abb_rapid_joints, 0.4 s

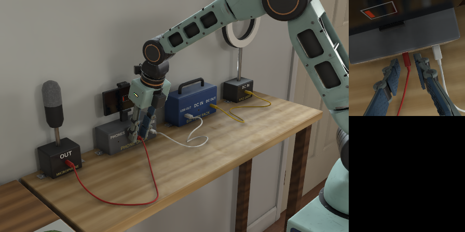R joints -32 26 -17 97 3 39 14, 597 161 54, 34 1 -94, 2 -100 0, 30. Torso joints 249. Base. Camera -254 838 575, 66 -64 -40, -70 -72 -1
MoveAbsJ [-31.8,26.0,-17.2,97.0,3.4,39.0,14.4], vmax, fine, tool0;
g_MoveTo 30.0;
Set_torso [248.8];
Set_base [0.0,0.0,0.0];

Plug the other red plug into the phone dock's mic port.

MoveAbsJ [-32.8,23.0,-17.8,97.1,2.3,41.9,15.2], vmax, fine, tool0;
g_MoveTo 1.2;
